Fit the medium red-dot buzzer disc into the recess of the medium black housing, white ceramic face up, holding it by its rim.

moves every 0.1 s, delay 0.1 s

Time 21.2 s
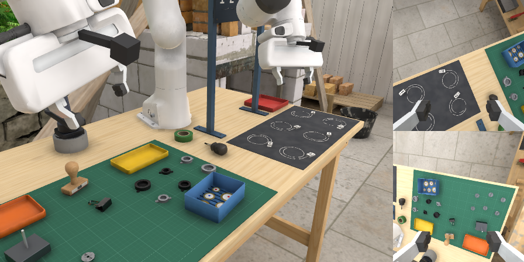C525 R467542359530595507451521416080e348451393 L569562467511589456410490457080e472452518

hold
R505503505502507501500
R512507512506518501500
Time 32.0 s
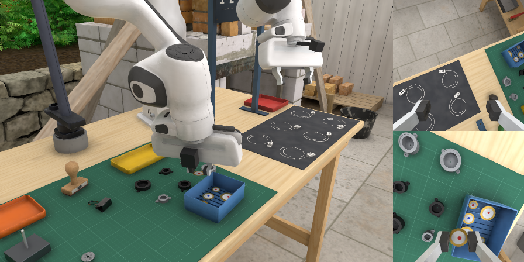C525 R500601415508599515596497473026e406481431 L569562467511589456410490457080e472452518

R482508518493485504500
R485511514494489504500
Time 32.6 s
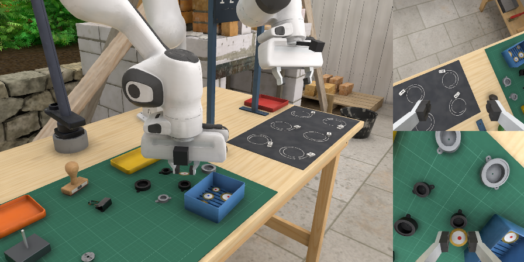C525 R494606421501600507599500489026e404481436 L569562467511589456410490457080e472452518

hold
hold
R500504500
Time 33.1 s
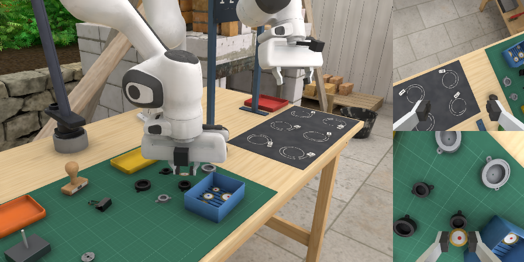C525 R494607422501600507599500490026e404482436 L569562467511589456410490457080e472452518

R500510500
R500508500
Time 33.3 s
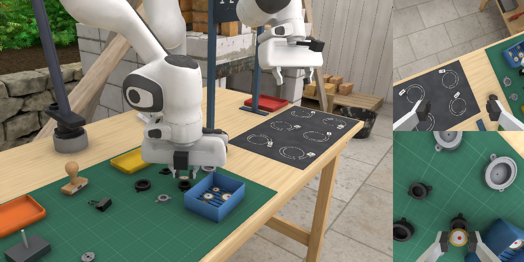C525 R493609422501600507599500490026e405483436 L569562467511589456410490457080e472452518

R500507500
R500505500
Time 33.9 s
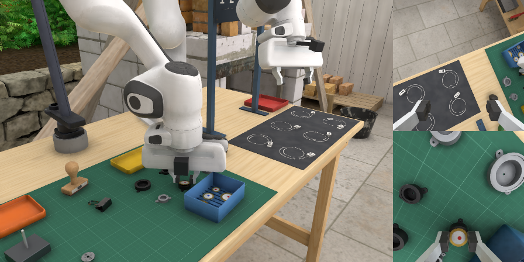C525 R493612422501600507599500490026e407485437 L569562467511589456410490457080e472452518

hold
R500500502
hold
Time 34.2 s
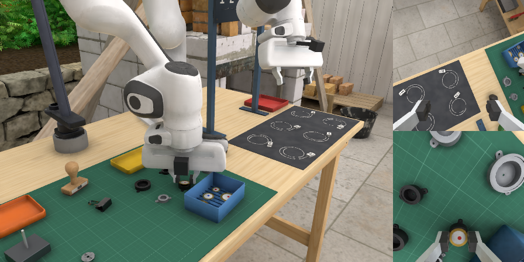C525 R493612422501600507599500489026e407485437 L569562467511589456410490457080e472452518

R500500501
hold
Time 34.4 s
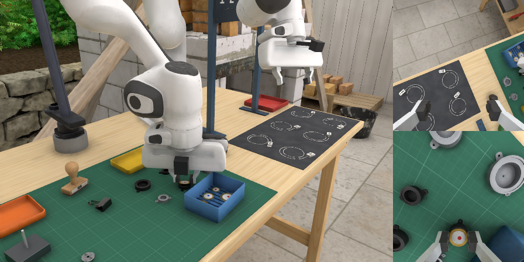C525 R494612422501600507599500490026e407485437 L569562467511589456410490457080e472452518

hold
R500500500500500500510
R500500500500500500507
hold
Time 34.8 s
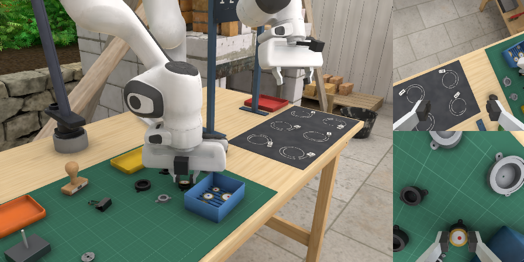C525 R494612422501600507599500490033e407485437 L569562467511589456410490457080e472452518

hold
R500499500
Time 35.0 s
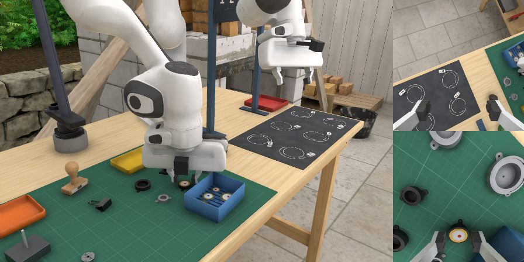C525 R494612422501600507599500490033e407485437 L569562467511589456410490457080e472452518

R500496500
R500493500500500500507
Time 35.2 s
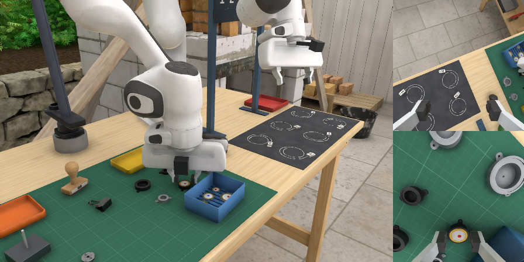C525 R493612422501600507599500490033e407485437 L569562467511589456410490457080e472452518

R500490500
R500490500
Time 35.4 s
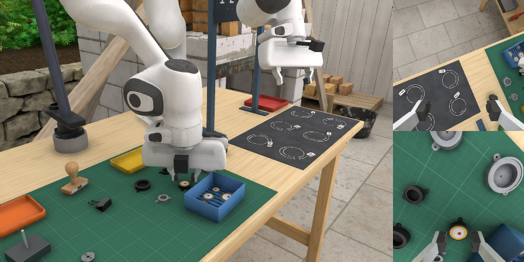C525 R493610422501600507599500489033e406484437 L569562467511589456410490457080e472452518

R500491500
R500494500
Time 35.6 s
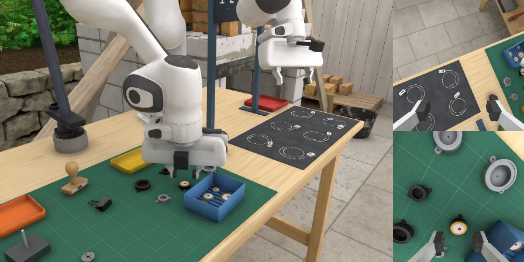C525 R493609422501600507599500489040e405483436 L569562467511589456410490457080e472452518

hold
hold
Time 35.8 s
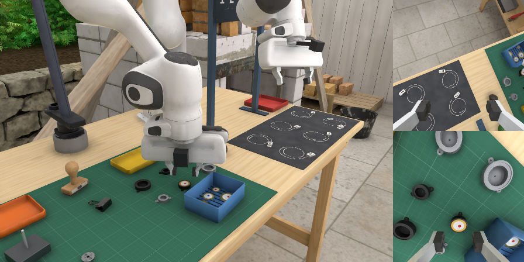C525 R493607422501600507599500489040e404482436 L569562467511589456410490457080e472452518

R500500500
hold
R500492500500500499520e495496503
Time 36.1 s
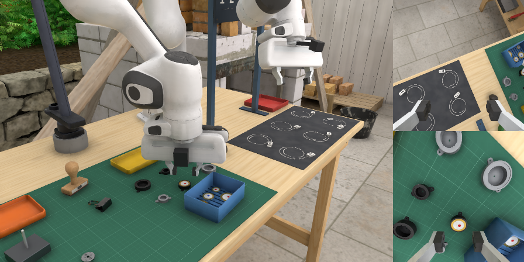C525 R493607422501600507599500489040e404482436 L569562467511589456410490457080e472452518

R500478500499501496500
R498465500498501492500
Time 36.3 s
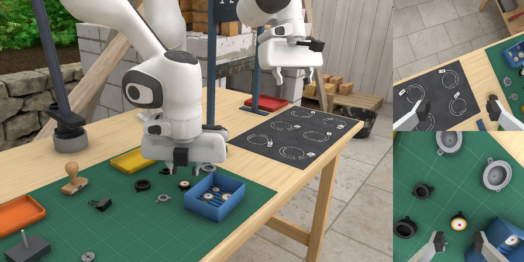C525 R493604422502600507599499489040e402479437 L569562467511589456410490457080e472452518

R495456499498500488500
R492457498498500487500
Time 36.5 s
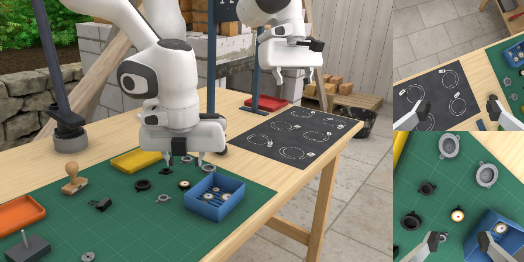C525 R493598422507600506599493489059e399476436 L569562467511589456410490458080e472452518

R490463498498501489500
R491476499498500493500
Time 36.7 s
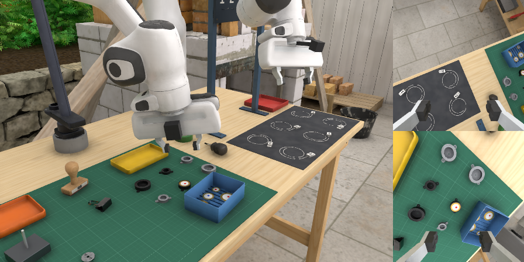C525 R492588422518598505598483489060e392469433 L569562467511589456410490458080e472452518

R496489500
hold
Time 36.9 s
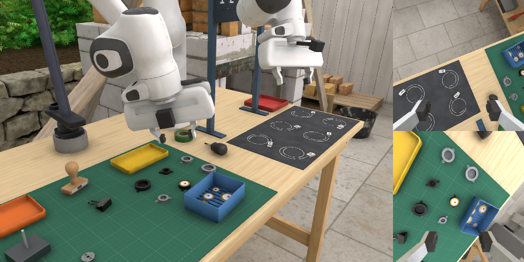C525 R489582422524597503596476489060e386464430 L569562467511589456410490458080e472452518

L500500500
hold
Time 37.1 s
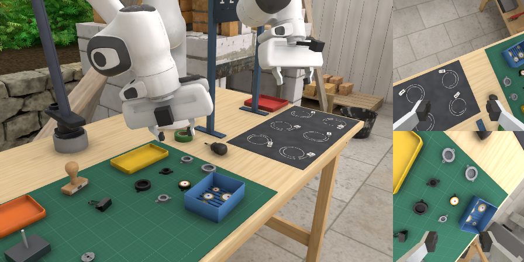C525 R489582422524597503597476489060e386464431 L569562467511589456410490457080e472452518

hold
hold
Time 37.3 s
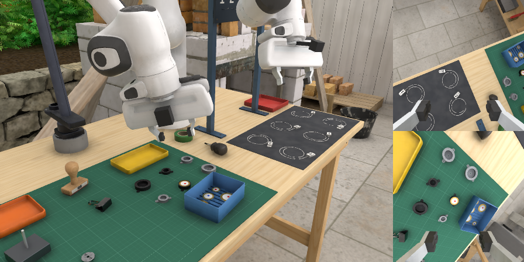C525 R489582422524597503597476489060e386465431 L569562467511589456410490457080e472452518

hold
hold
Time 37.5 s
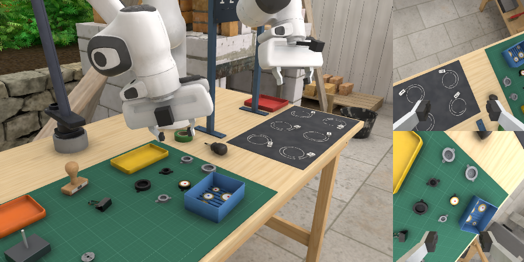C525 R489582422524597503597477489060e386465431 L569562467511589456410490457080e472452518

hold
hold
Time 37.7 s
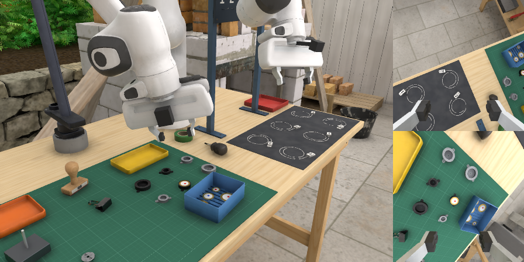C525 R489582422524597503597477489060e386465431 L569562467511589456410490457080e472452518

hold
hold
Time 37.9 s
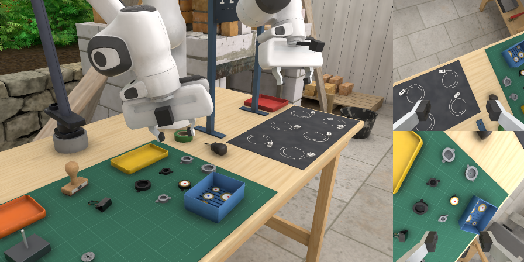C525 R489582422524597503597477489060e386465431 L569562467511589456410490457080e472452518

done
